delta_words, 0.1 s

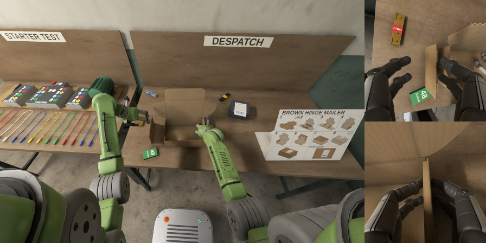R 127 718 503, -7 68 73, 100 9 1, 5, tips 18 -5 145, 18 16 145, -18 19 145, -18 -10 143. L -222 599 466, 30 88 37, 94 -33 0, 52, tips 19 34 147, 18 -34 147, -18 -35 147, -18 35 147. Base. Camera 1556, 0 79 61, 100 0 0

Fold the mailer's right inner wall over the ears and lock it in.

R down 7 near 1 tipaway 1 close 5t500507497i500490496m500491497r500500500 L left 29 down 33 away 14 tipaway 2 ccw 2 tipright 13 open 1t500500500i500500500m500499500r500501500 B500500500
